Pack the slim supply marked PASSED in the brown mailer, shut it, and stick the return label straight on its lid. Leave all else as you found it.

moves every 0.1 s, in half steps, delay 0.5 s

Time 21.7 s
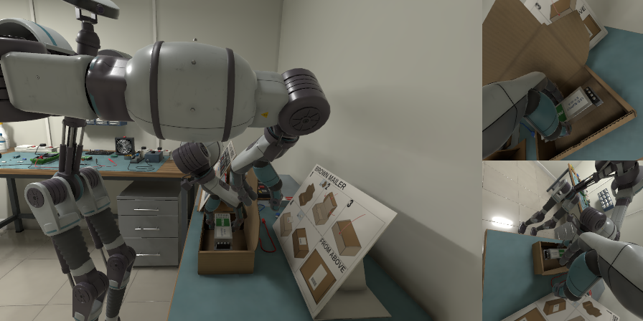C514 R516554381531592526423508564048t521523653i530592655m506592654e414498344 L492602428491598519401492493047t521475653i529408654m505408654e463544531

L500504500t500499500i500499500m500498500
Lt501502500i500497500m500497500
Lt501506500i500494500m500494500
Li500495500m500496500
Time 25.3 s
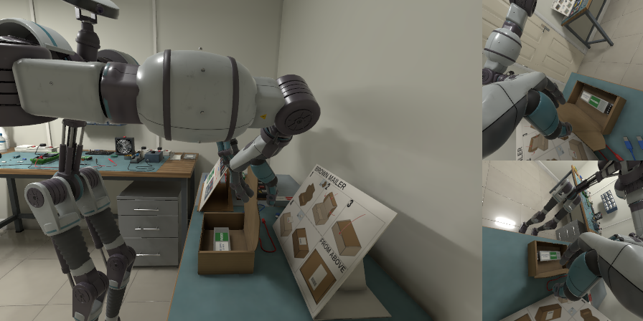C514 R514556392530592526420509560048t521523653i530592655m506592654e415499345 L501551457536592485543497590048t521476654i530408654m506407654e468496595

L500502500502502499500
R498500501
hold
hold
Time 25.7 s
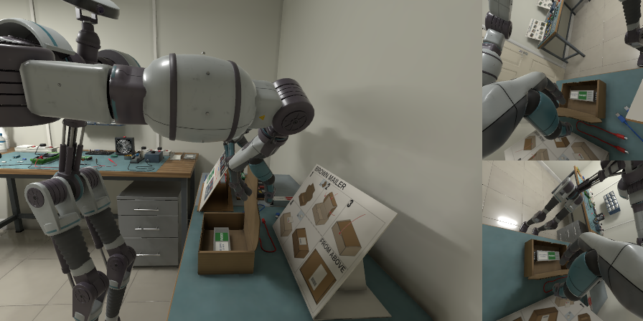C514 R514557397531592526419511558048t521523653i530592655m506592654e415500346 L508557462534592479569491571048t521476654i530408654m506407654e469499592

R503516503501506502500 L502520499498492501500e499504503
R505536507503512503500 L503540497497486503500e496514506
R504556505503512503500 L501562497497488503500e493528505
R503562503503508501500 L502566499496492502500e492532501
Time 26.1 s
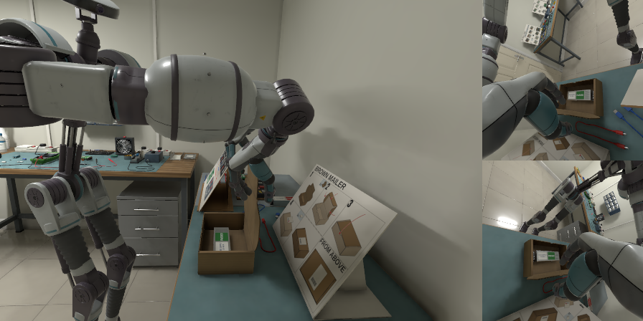C514 R514557397531592526419511558048t521523653i530592655m506592654e415500346 L508557461534592479571490570048t521476654i530408654m506407654e470499592

R501558502503506501500 L500562500496494500500
R496554502503508503500 L498554501496492502500
R496534500506518504500 L496534500493484503500
R496514500509528507500e479510485 L495512498489474505500
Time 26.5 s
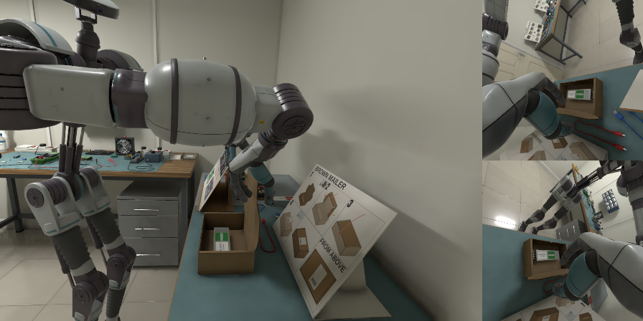C514 R514560398530592526421509561048t521523653i530592655m506592654e415501346 L508561461534592480567491573048t521476654i530408654m506407654e469500592

R491500499510534509500 L493500499488466507500
R489496500511534511500 L490498497488464507500e485500528
R488496503513536510500 L490496497486464508500e485498528
R490494502514536507500 L490494496485464506500
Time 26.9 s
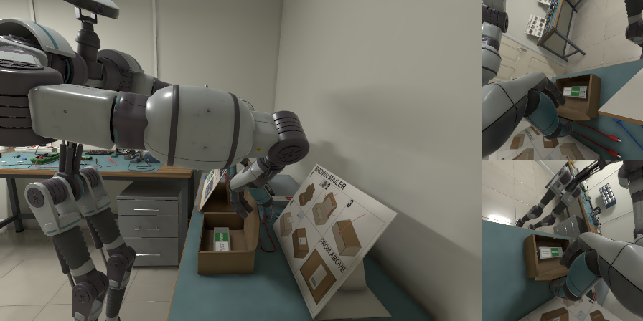C514 R515572398530592526425506565048t521523653i530592655m506592654e415507348 L509574461534592479563494577048t521476654i530408654m506407654e468507592

R488498503512538508500 L487496495486464508500m500501500
R487494505513538510500t501501501 L486494493485464506500
R488494507515538509500 L488494492483462507500
R487494510515538509500e455500475 L489496489483462507500m499501500
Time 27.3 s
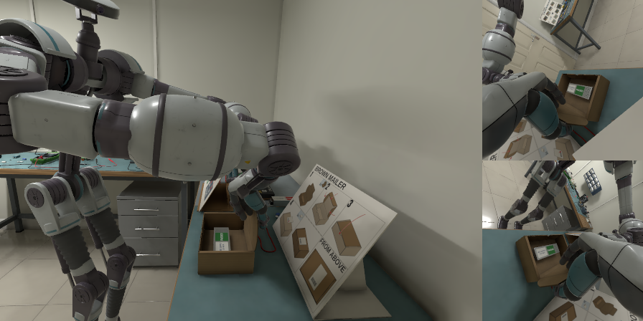C514 R513574398530592525440497580048t521523653i530592655m506592654e410509344 L507575461534592480545502589048t521476653i530408654m506407654e465509597

R487496510514538507500t502502500e455498475 L488496487486462508500t502499499
R486494514514538507500t503502500m499499500e456498477 L489496483486462508500t503499499m499501500
R486496519515538509500e457502479 L489498479485462506500
R486496525515536509500e459500480 L490498471487464505500t505497500
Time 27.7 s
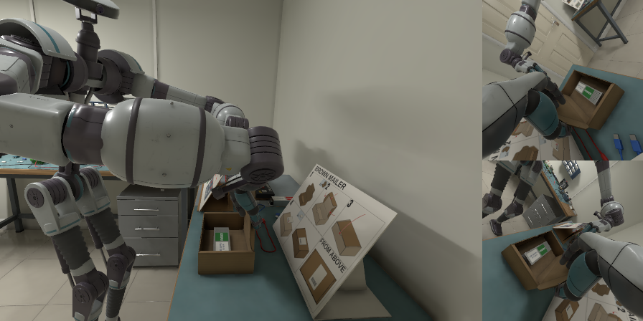C514 R511573399530592525463487592049t520523653i530592655m506593655e402510339 L505574460534592480521513597049t520477653i530408654m506407654e462509602

R488496535511530506500t504503500m499502500 L494496464489468505500m499498501
R489496541509524505500t505503499 L498496458491474504500m499497501
R493498542t504504499m499503500 L499498460t504495500
R495500530502500499500t504504499 L500500470499500498500m500498500
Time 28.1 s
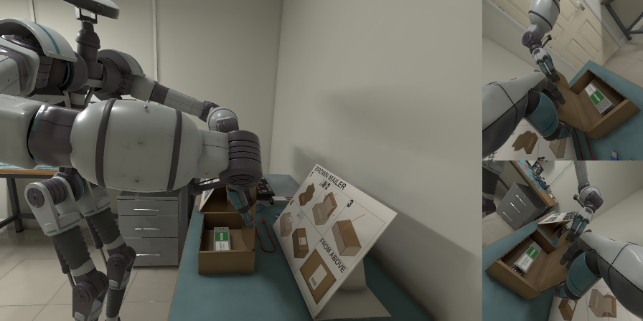C514 R508572402530592525493476597049t519522654i530592655m506591654e391510334 L503573457533592479491525597049t519478653i530408654m506410654e457522603

R498494501498490496500t502504499 L500492500505510496500t502495500m501500500
R501484471496482495500m501500500 L499482529507516495500
R504474462491474493500t500503500 L497474540508524494500t500496500
R504472468490468491500e525484507 L497474536510532494500
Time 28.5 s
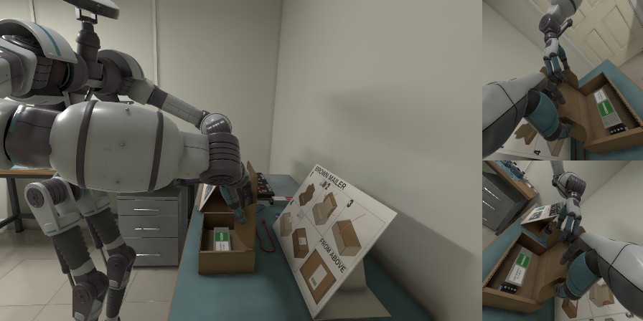C514 R506571408530592526513469594049t522522653i530592655m505592654e387510332 L502572450534592479471531591050t522479653i530408654m505408655e455533596

R505474474488466492500t499502500 L501472528512536493500t499498500
R508474477489468494500 L504472524513534495500
R505474481490478497500t498501500 L501474519509522501500t498500500e515434511
R499474483495494504500t498500500 L496474517505506507500t498501500
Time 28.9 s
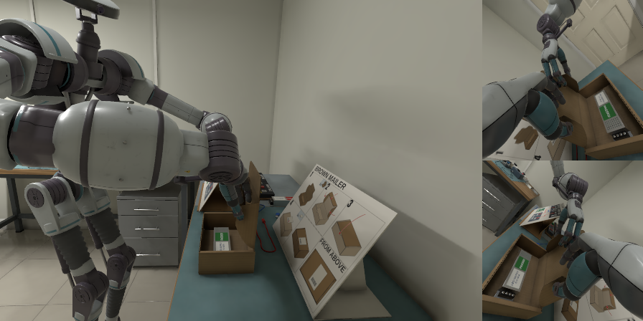C514 R506569407531591526505471596047t524525653i530592655m505593654e388510332 L502570451535592480479529594047t524475653i530408654m506407655e457526600

R491476484498512512500t499498500 L490476513499488513500t498502500
R488476486502526516500 L485476511494474518500t499502500
R488476486504534520500 L485480511492466518500t500502500
R486480486506534519500 L485478511492464518500
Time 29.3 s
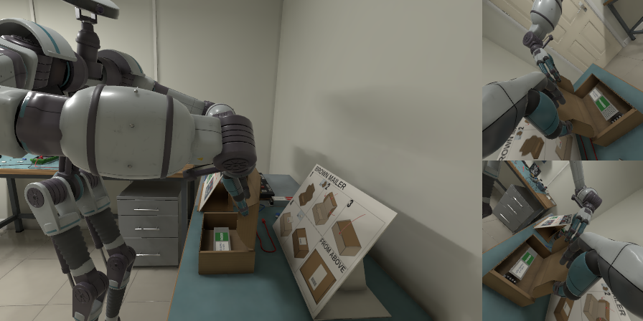C514 R506564402531592526484478596046t523526653i530592655m506593654e393507333 L501565456535591479500522597045t523474653i530408654m506408655e460514603

R489482485506534519500e472478484 L486480514492466518500t500501500
R490482480504534520500 L488482518492466518500
R495482476505532522500 L488484522493468520500
R495486472503532523500 L490486528492468523500
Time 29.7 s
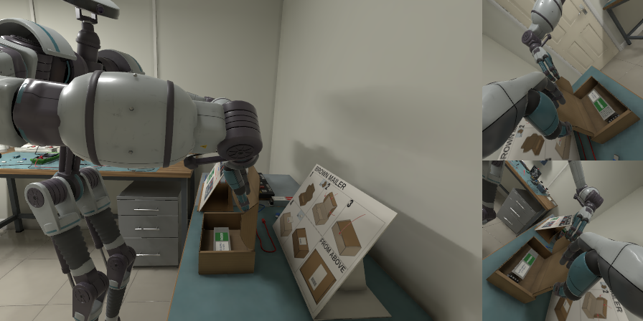C514 R505559399525594523494478597048t522525653i530592655m506593654e390504331 L499560459528594480490523597047t521475653i530408654m506408655e459512606

R496488469504532524500 L492488529492468523500
R499486470504532524500 L495490530494468522500
R507490475504532524500 L503490523494470522500
R517492484503532523500 L514492518495470524500e496496506
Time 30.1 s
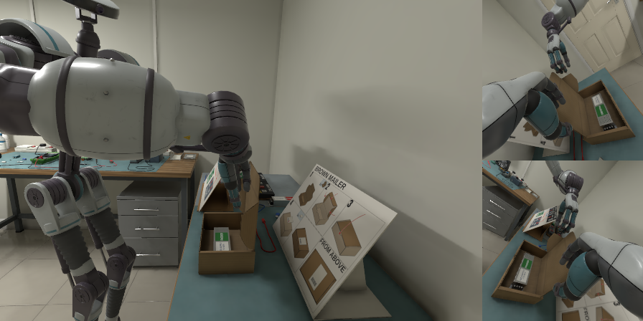C514 R502555395516596521521476595048t522524653i530592655m506593654e385499328 L496556462520596481464525590048t521476653i530408654m506408655e456515609

R529494490503530523500 L525496514493468525500e502498499
R535496496501530523500e530482509 L534496510493468525500
R542502502502532525500e538484513 L542502507495468524500
R550500505501532523500e544486517 L550500501494470522500
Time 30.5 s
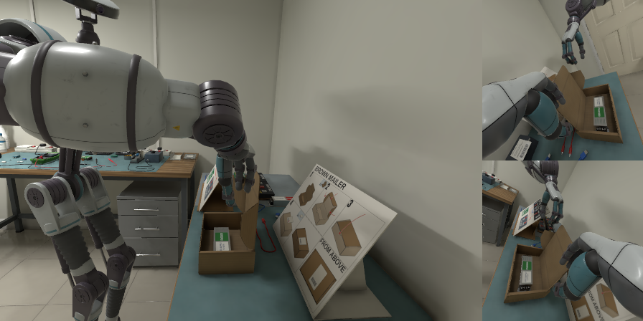C514 R501553389504597522545479587048t522524653i530592655m506593654e383497327 L494554468509597479441522578048t521476653i530408654m506408655e452517613

R555512512503530523500e553494524 L556512494494470522500
R559520523502528521500 L561520486493470520500
R550526531500522515500 L556524477495476515500
R534530536499516509500 L539530473497486510500
